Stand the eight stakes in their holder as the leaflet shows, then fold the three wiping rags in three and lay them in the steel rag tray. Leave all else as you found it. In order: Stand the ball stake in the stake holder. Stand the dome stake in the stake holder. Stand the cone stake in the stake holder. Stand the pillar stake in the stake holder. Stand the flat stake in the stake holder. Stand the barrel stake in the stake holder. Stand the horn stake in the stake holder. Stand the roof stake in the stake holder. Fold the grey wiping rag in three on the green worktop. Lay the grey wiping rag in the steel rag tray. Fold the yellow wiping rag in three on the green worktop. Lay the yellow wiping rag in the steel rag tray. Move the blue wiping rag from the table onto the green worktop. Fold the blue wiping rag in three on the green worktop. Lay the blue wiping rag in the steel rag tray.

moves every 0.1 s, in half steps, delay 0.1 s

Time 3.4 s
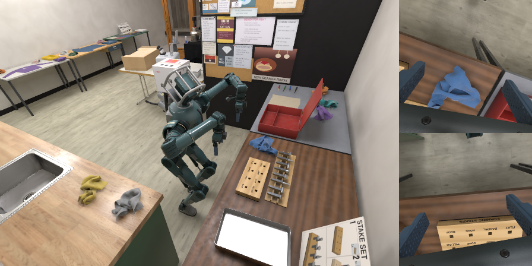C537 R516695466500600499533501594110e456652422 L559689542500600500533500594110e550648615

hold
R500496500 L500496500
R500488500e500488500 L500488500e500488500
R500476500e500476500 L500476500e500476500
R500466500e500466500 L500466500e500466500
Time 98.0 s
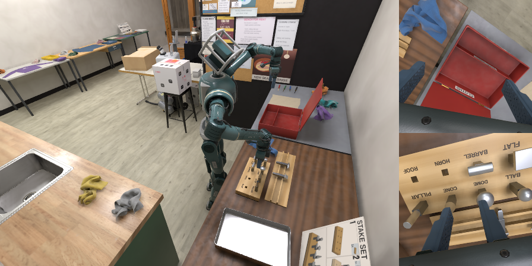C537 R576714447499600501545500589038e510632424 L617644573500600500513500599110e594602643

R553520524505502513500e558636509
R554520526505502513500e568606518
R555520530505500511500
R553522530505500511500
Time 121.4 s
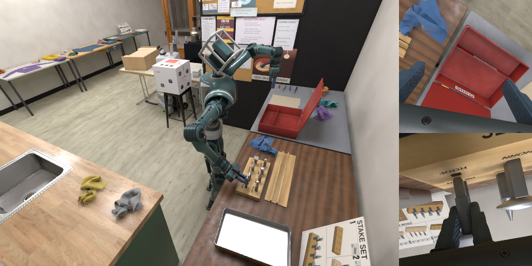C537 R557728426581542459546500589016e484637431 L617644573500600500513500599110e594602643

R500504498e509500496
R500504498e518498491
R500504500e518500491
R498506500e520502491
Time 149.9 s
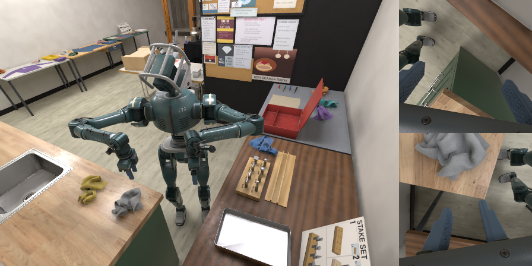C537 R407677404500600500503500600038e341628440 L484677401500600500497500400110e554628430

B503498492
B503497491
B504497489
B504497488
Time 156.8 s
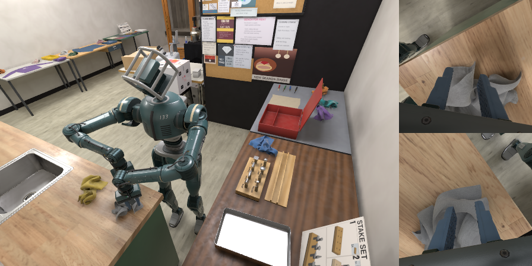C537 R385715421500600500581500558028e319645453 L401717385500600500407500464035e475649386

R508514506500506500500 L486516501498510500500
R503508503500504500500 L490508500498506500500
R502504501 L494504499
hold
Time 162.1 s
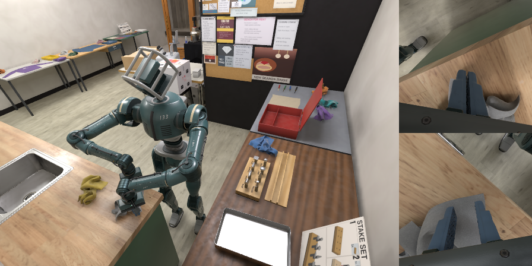C537 R394727421500600500591500542028e325652446 L407722377500600500410500457002e480651386

R510528500500506500500
R504526499
R502520500
R500516500
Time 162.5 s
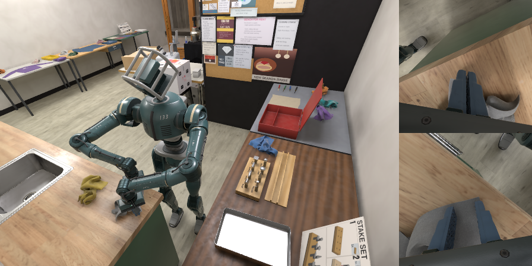C537 R395732421500600500592500540028e327656445 L407722377500600500410500457002e480651386

R500512500
R500508500500502500500
R500508500
hold
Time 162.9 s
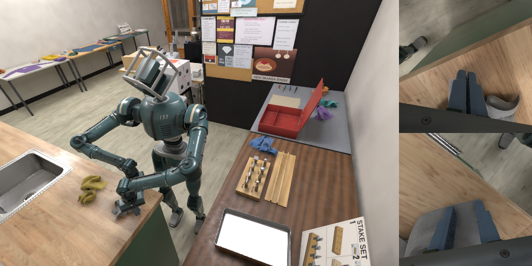C537 R395733421500600500592500539028e327657445 L407721377500600500410500457002e480651386

hold
R498506500500500500490
R498504500500500500490
R498504500500500500490
R500504500500500500491
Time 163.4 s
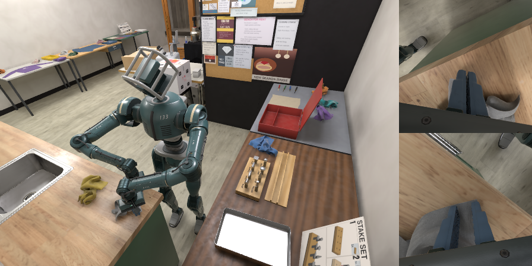C537 R395733421500600500592500539018e327657446 L407722377500600500410500457002e480651386

R500504500500500500494
R498504500500500500495
hold
hold
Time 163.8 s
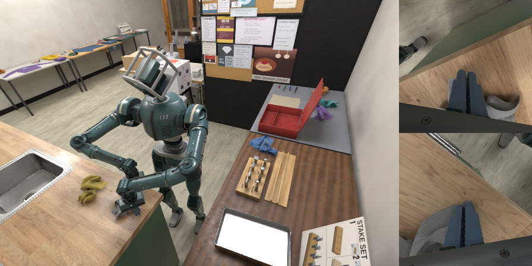C537 R395733421500600499592500539002e327657446 L407722377500600500410500457002e480651386

hold
R499496502500498500500 L502494501500498500500
R497488503500496502500 L505486503498496500500
R496478501500494502500 L506478507498494500500
R496468501498492500500 L508472508498492500500
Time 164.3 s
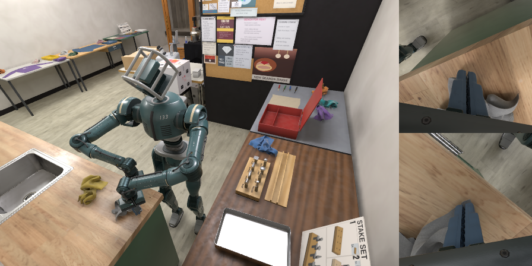C537 R395731421499600499591501541002e327656446 L408719378499600499410499456002e481650386

R494460501498490500500 L511464512498490500500e514476497
R494454501499488502500 L512458514499486502500e516468496
R493446504497488503500 L514452513499484502500e522470497
R493440504497486503500 L514448517497484503500
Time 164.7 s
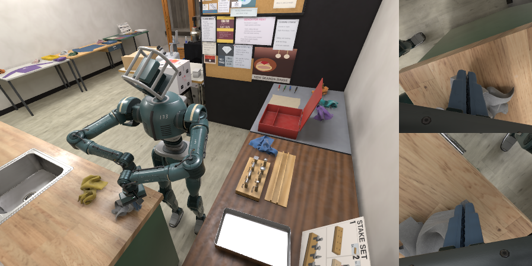C537 R394722421498600498588503548002e325651446 L410711380498600497415497448002e485645385

R492436502497484503500 L514442517497484503500
R492434502497484503500 L516440517497482503500
R491432504497484503500e492452510 L519440518497482503500
R490432502497484503500 L517440519497484503500
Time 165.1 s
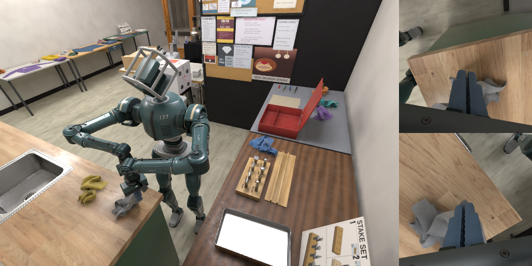C537 R392707422497600494581506558002e322643448 L413698384496600494423493437002e490639385

R490434502497484503500 L514438517498486500500
R491434504497486503500 L512438516498488500500
R492432502497488505500 L512438516497488503500
R492432502497488505500 L512438516497490503500
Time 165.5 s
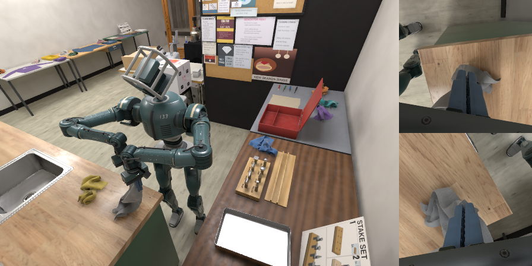C537 R390692423496599491574509567002e320633451 L416684388495599491430490430002e494632385

R493434504497488505500 L512438514497492503500
R491434504497490503500 L510438514497490505500e513462509
R490432502497490503500 L512438514497490503500
R490432502497490505500e500462516 L512436516497490503500
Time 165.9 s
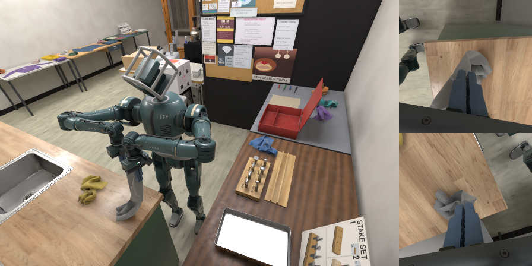C537 R388677423494599488568513573002e320625454 L419670391493599487436486425002e497624387

R490432502497490505500e502458518 L510438516497490503500
R492432502497490505500 L510438514497492503500
R490432502497490505500 L512438514499492502500
R490434502497490503500 L512438514499490504500
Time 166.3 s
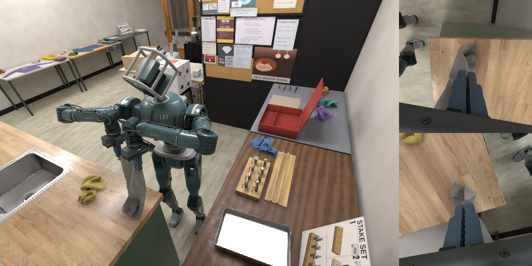C537 R385660424491598484560518578002e320616459 L422654395491598484442482421002e499615390

R492434502497490503500 L512436514497490505500
R493434504497488505500 L510438514497490503500
R493434504497488505500e508458525 L510440514497492503500e504462517
R492438502497490503500e508452531 L510442514497492503500e507462519
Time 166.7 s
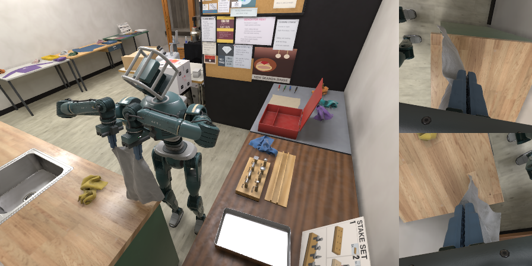C537 R384647425490598481553521582002e320612461 L424642398490598482448479417002e500610392

R493444504497492503500e507460529 L509446512497492503500e510460522
R492450502499494504500e508466525 L509454510497492503500e511458526
R494456501499494502500e509472518 L508460508499494502500e510468522
R496462501499494502500e507476519 L506464507499494502500
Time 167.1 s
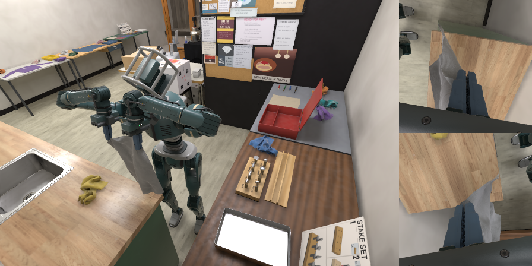C537 R382634425489597479548524584002e322602468 L426630401489597479453476415002e502601397

R496470501499496502500e507478519 L505472505
R496476501499496502500e506482515 L503478505498496500500
R498480500498496500500e502490510 L503482503
R498486500 L503486503e505486511
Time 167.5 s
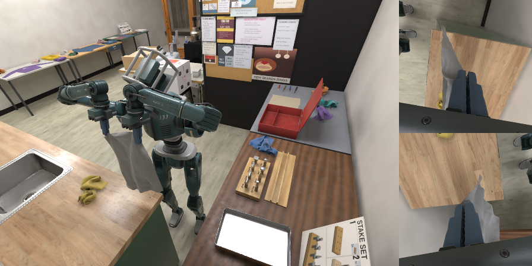C537 R381628426488597477544526586002e323597471 L427624402489597477456474414002e502597400

Le506488509
L500498500500498502500
hold
hold
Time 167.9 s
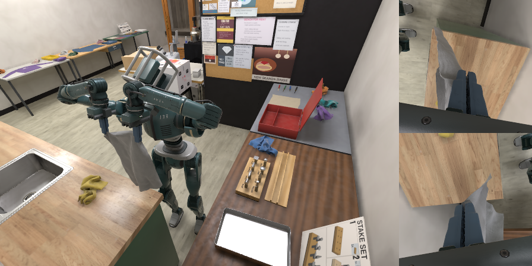C537 R381627426489597477544526586002e324597472 L427623402488597477457474414002e503595401

hold
hold
hold
hold
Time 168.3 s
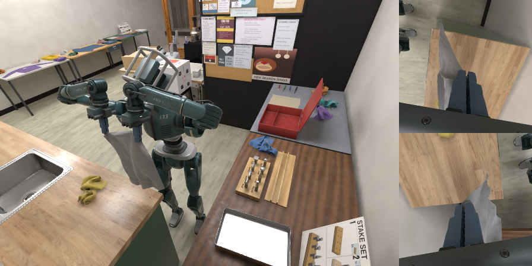C537 R381627426489597477544526586002e324597472 L427623402488597477457474414002e503595401

hold
hold
hold
hold
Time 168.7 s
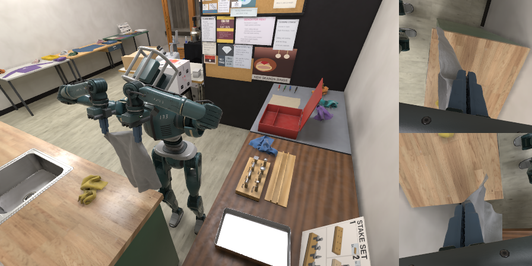C537 R381627426489597477544526586002e324597472 L427623402488597477457474414002e503595401

hold
hold
hold
hold
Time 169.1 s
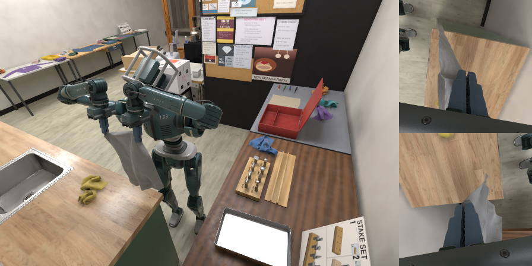C537 R381627426489597477544526586002e324597472 L427623402488597477457474414002e503595401

hold
hold
hold
hold
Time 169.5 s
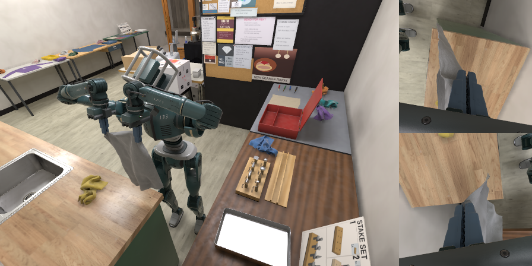C537 R381627426489597477544526586002e324597472 L427623402488597477457474414002e503595401

hold
hold
hold
hold
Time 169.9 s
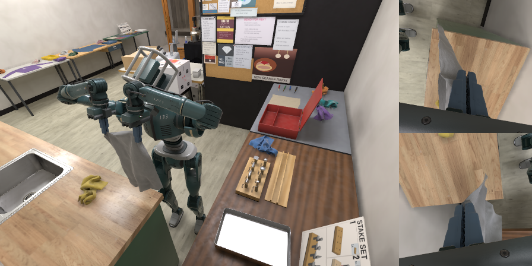C537 R381627426489597477544526586002e324597472 L427623402488597477457474414002e503595401

hold
hold
hold
hold
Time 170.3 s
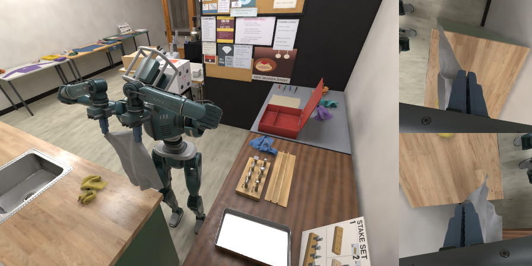C537 R381627426489597477544526586002e324597472 L427623402488597477457474414002e503595401

hold
hold
hold
R498504500 L500506500
R499510502 L502512500
